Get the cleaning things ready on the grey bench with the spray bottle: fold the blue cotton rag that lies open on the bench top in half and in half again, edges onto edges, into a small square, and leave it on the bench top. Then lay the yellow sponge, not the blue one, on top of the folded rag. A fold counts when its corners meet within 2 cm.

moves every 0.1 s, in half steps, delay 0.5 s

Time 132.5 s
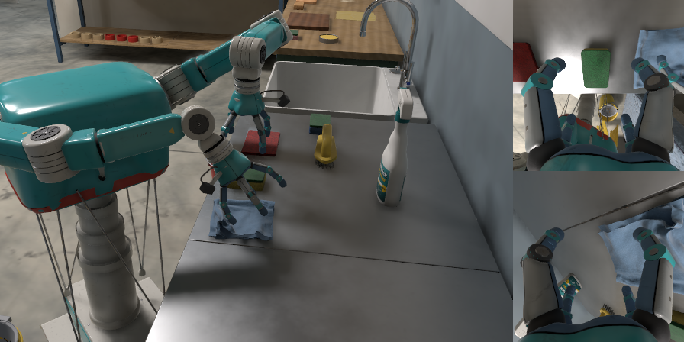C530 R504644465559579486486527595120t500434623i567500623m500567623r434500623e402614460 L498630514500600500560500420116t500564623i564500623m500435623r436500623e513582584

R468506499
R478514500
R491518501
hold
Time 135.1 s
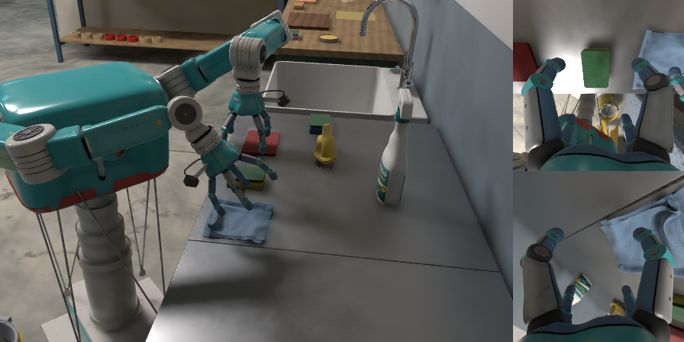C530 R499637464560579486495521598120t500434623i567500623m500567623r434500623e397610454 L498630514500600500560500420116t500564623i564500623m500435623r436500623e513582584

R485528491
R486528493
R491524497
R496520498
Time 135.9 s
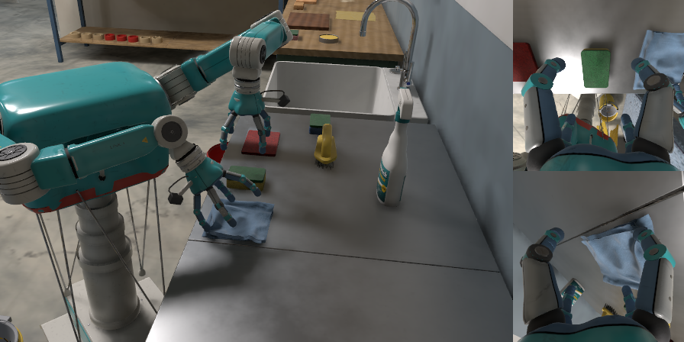C530 R490648463560579487495521598120t500434623i567500623m500567623r434500623e391617446 L498630514500600500560500420116t500564623i564500623m500435623r436500623e513582584

Ri507500499
hold
R501498502i508500499e496494498
R501488502i509500499
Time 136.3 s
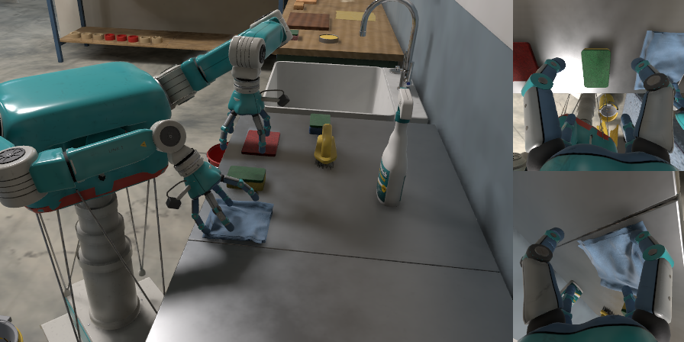C530 R489650463560579486495521598120t500434623i562500623m500567623r434500623e390618445 L498630514500600500560500420116t500564623i564500623m500435623r436500623e513582584

R503472501i509500498
R502456499
R504448492i499500500
R509450485i496500501
R515462478i495500501
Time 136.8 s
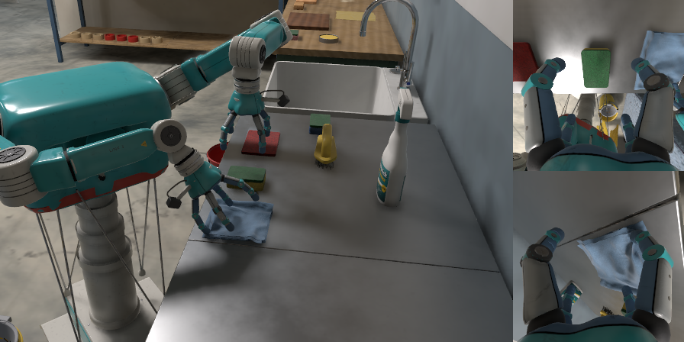C530 R489650463559579486495521598119t500434623i563500624m500567623r434500623e390617445 L498630514500600500560500420116t500564623i564500623m500435623r436500623e513582584

R515470476
R509482485
hold
hold
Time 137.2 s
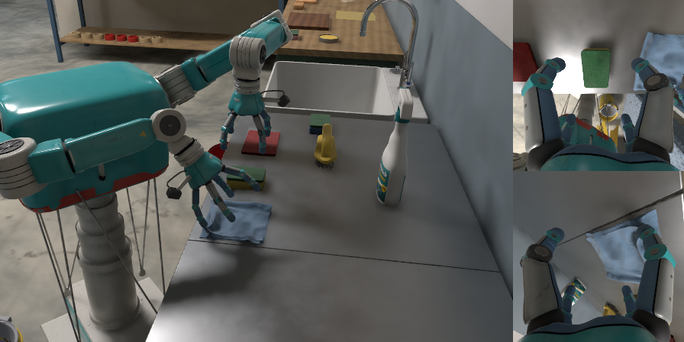C530 R490642462560579486495521598119t500434623i571500622m500567623r434500623e390613446 L498630514500600500560500420116t500564623i564500623m500435623r436500623e513582584

R498498501
R496496501 L499500503
R476484497501500504500 L499512503
R453472495501500509500 L501526504
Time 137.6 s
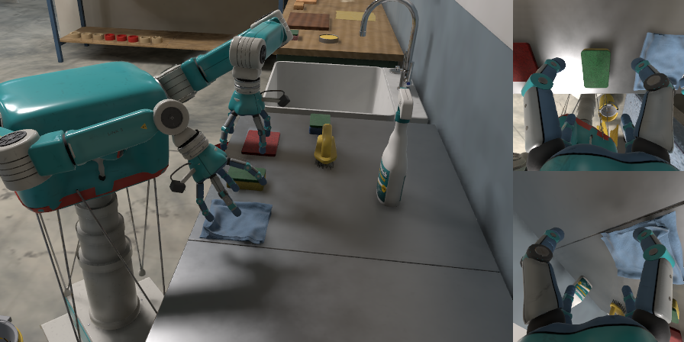C530 R493636457560579487495521598120t500434623i567500623m500567623r434500623e392610448 L498630514500600500560500420116t500564623i564500623m500435623r436500623e513582584

R431464493503500512500 L503538505
R417460490504500514500 L503548505
R406466488504500517500 L501554504
R401474489505500518500 L501554504
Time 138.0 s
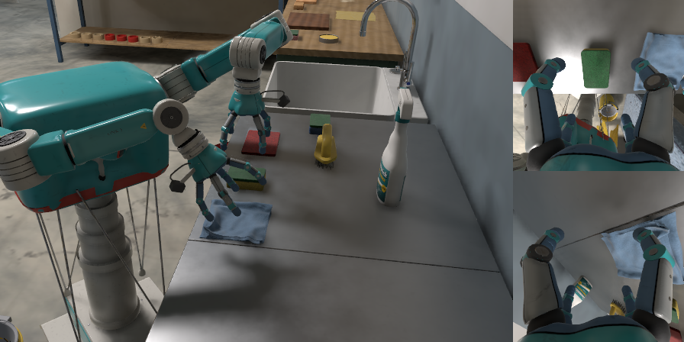C530 R492636457560579487495521598120t500434623i566500623m500567623r434500623e392610448 L498631514500600500560500420116t500564623i564500623m500435623r436500623e513582584

R403482487505500518500e441480469 L499550503
R410486487504500517500 L499544503
R422490491503500515500 L498538501
R435492493503500512500 L500532500
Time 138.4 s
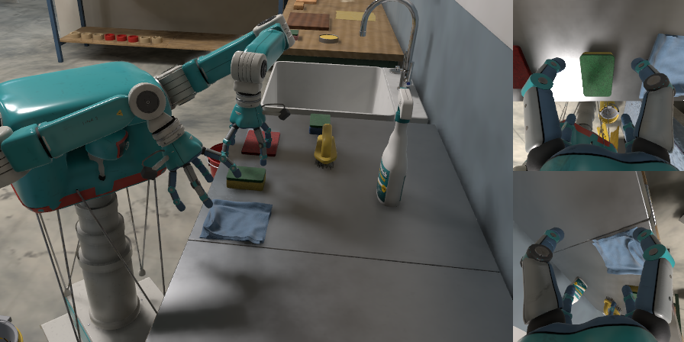C530 R477629455553584488493518598120t500434623i566500623m500567623r434500623e384606442 L498640515500600500560500420116t500564623i564500623m500435623r436500623e515585585

R448496494502500511500 L501526502
R459496496503500508500 L498518501
R477496498501500504500
R491498501 L498500501
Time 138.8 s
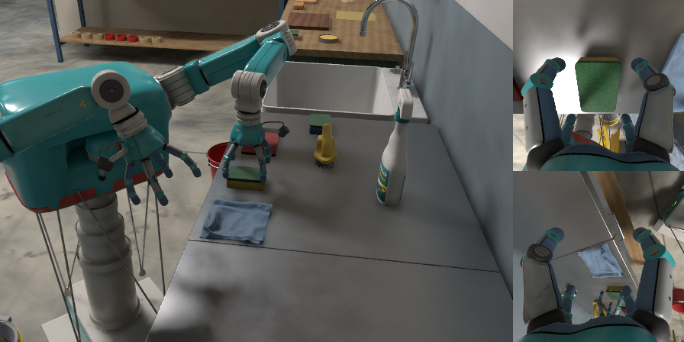C530 R457626452542590491491514599120t500434623i566500623m500567623r434500623e371602435 L498651515500600500560500420116t500564623i564500623m500435623r436500623e517589584

hold
hold
hold
hold
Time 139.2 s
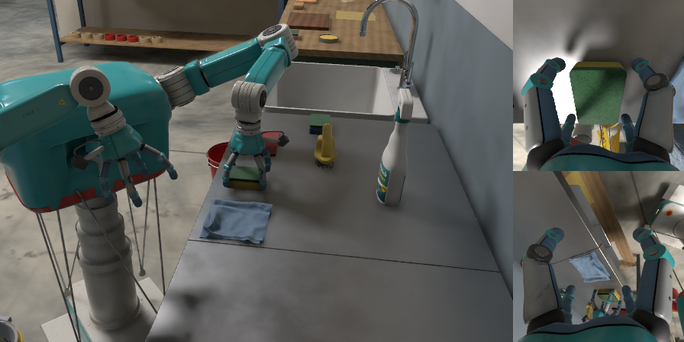C530 R446625450536593492490512599120t500434623i566500623m500567623r434500623e364602432 L499657515500600500560500420116t500564623i564500623m500435623r436500623e518591583

hold
L499496503
hold
L498496501
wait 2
Lt500492500i491500500m500508500r508500500
Lt500489500i487500500m500512500r512500500
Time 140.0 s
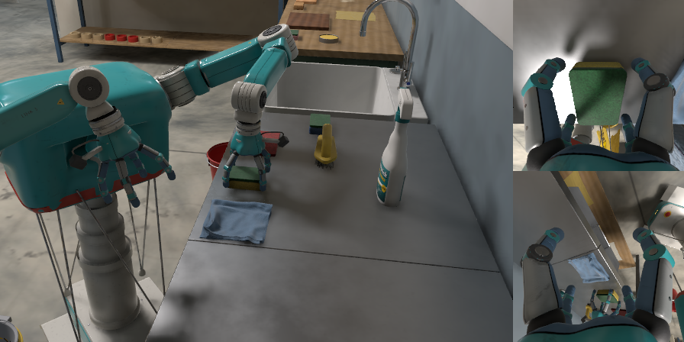C530 R446626450535593492490512599120t500434623i566500623m500567623r434500623e363602432 L499657515500600500560500420116t500564623i564500623m500435623r436500623e518591583

Lt500490500i488500500m500512500r512500500
Lt500493500i488500500m500512500r512500500
Lt500496500i495500500m500510500r505500500
Lt500496500i495500500m500505500r505500500
Lt500494500i495500500m500505500r505500500
Lt500493500m500505500
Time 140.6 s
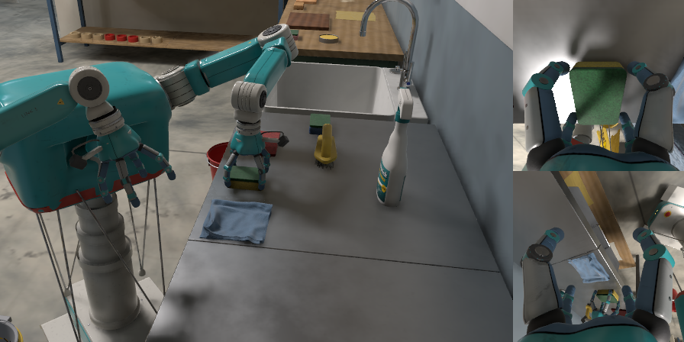C530 R446625450535593492490512599120t500434623i566500623m500567623r434500623e363602432 L499657515500600500560500420100t500556624i556500623m500443623r444500623e518591583

Lt500497500i495500500r505500500
Lt500497500r505500500
Lt500497500
hold
